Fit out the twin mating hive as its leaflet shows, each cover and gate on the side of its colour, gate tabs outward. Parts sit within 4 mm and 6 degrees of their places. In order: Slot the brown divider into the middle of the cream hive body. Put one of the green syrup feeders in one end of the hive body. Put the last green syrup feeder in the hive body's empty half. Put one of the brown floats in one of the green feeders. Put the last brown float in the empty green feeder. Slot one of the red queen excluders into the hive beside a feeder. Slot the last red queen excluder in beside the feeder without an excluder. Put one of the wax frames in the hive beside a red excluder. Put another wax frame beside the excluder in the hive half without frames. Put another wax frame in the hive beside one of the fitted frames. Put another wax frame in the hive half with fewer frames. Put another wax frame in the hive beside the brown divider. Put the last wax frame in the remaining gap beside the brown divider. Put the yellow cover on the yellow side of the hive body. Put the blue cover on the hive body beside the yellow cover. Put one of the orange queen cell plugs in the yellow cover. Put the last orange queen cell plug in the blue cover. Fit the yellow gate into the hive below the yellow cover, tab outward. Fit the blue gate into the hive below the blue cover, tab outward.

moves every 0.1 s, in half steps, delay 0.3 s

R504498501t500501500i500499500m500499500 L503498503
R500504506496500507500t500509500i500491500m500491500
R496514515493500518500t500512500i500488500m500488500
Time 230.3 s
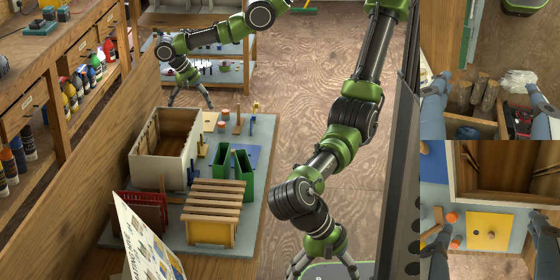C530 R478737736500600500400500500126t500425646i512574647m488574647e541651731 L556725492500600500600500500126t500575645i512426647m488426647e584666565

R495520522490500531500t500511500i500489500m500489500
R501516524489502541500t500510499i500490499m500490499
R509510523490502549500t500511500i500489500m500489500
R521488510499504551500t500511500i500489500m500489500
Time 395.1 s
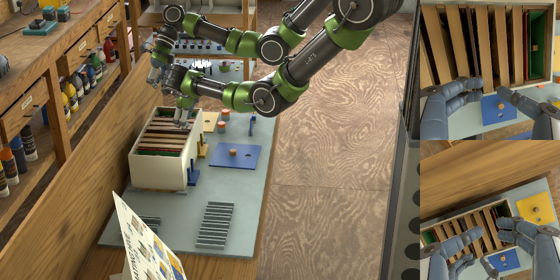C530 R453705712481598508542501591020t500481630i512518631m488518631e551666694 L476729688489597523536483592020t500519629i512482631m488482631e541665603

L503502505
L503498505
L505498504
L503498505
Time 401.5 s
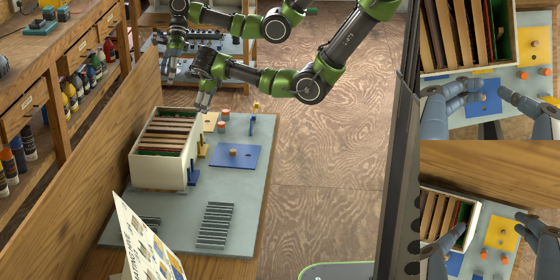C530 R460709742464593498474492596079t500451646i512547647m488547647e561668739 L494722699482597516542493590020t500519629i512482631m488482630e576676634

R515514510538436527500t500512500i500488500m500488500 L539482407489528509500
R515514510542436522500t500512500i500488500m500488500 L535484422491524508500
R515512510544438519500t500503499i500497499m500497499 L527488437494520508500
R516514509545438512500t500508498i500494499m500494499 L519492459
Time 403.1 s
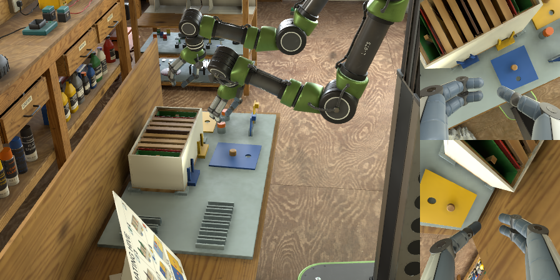C530 R469719750454589495425459448030t500476646i512523647m488523647e566673732 L507717671476596513567507574020t500519629i512482631m488482630e588682624

R508510509511436457500
R509510508505436457500
R509510508501436462500
R511510509499432473500
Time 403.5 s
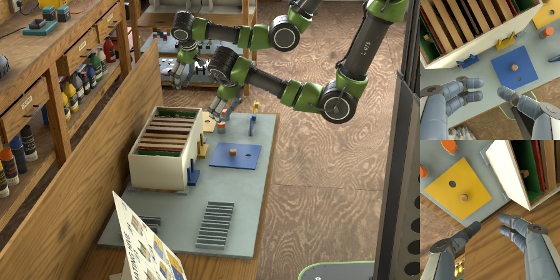C530 R471722752478597493447482417030t500476646i512523647m488523647e559668732 L507717671476596513567507574020t500519629i512482631m488482630e588682624

R512512510499428489500
R515514510498424499500
R517514511499422504500
R517512511499422504500
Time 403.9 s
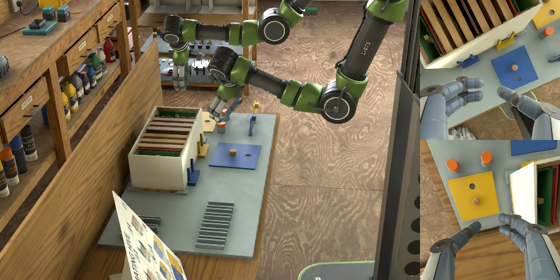C530 R472724753503599490481491402030t500476646i512523647m488523647e555664732 L506717671476596513567507574020t500519629i512482631m488482630e588682624

R517514511498422506500
R515514510496422505500
R514516512497422503500
R514514512496422502500
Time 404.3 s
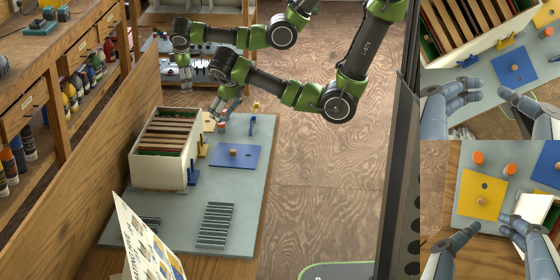C530 R475727756506599491529490405030t500476646i512523647m488523647e563671733 L507717671476596513567507574020t500519629i512482631m488482630e588682624

R514514512496422502500
R513530509496430502500
R512560508496442502500
R509578505499460502500
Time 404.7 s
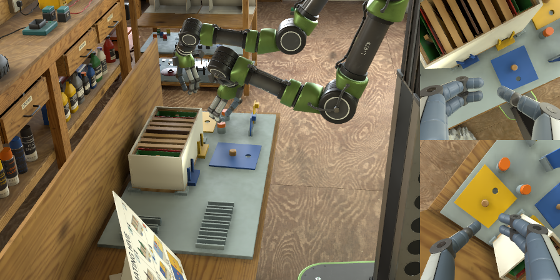C530 R477730758509599493570488430030t500476646i512523647m488523647e570675734 L507717671476596513567507574020t500519629i512482631m488482630e588682624

R506574502499480502500
R503554500
hold
R504508498
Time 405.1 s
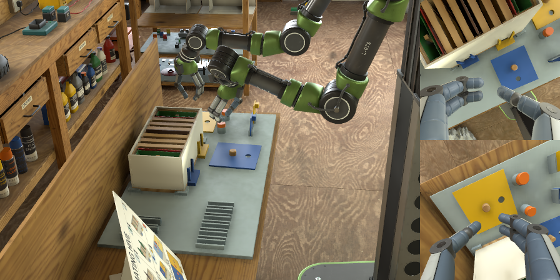C530 R478740759511599494589487457030t500476646i512523647m488523647e572676736 L507717671476596513567507574020t500519629i512482631m488482630e588682624

hold
R504498498
hold
Lt500502503i500498503m500497503
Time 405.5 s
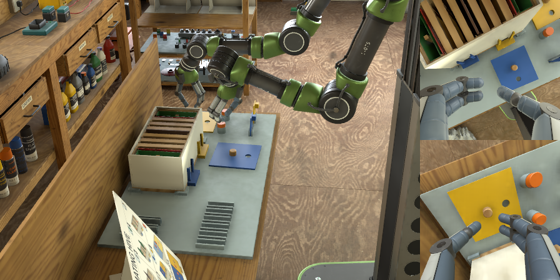C530 R478746759511599494590487458030t500476646i512523647m488523647e572676736 L507717671476596513567507574020t500519629i512482631m488482630e588682624

Lt500514512i500486511m500486511
Lt500534518i500466517m500466517
Lt500546513i500457513m500457513
Lt500540504i500462505m500462505
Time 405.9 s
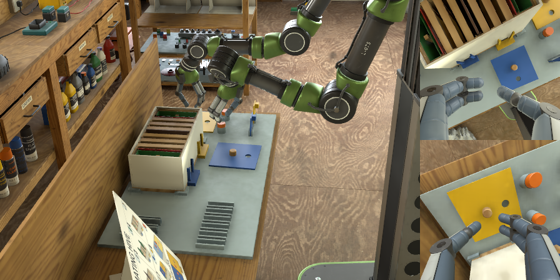C530 R479746759511599494590488458030t500476646i512523647m488523647e572676736 L507717671476596513567507574023t500521631i512481632m488481632e588682624

Lt500523499m500478500
Lt500511498i500487498m500487498
Lm500493499
hold
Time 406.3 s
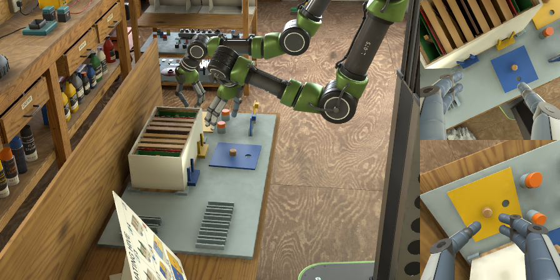C530 R478746759511599494590488458030t500476646i512523647m488523647e572676736 L507717671476596513567507574116t500569647i512435648m488435648e588682624

R503506500
R503522500
R503542503500498500500
R503558503
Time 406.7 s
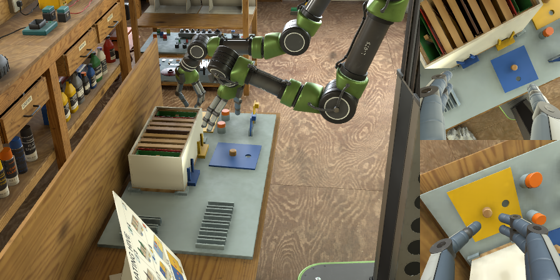C530 R479746759511599494590488458030t500476646i512523647m488523647e572676736 L507717671476596513567507574126t500575645i512427647m488426647e588682624

R503560503
R504550501
R504532498
hold
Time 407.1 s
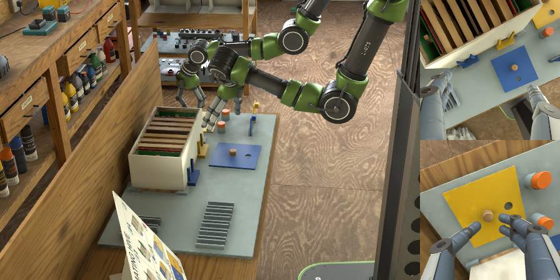C530 R479754760511599494590487458030t500476646i512523647m488523647e570674737 L507717671476596513567507574126t500575645i512427647m488426647e588682624

hold
hold
hold
hold
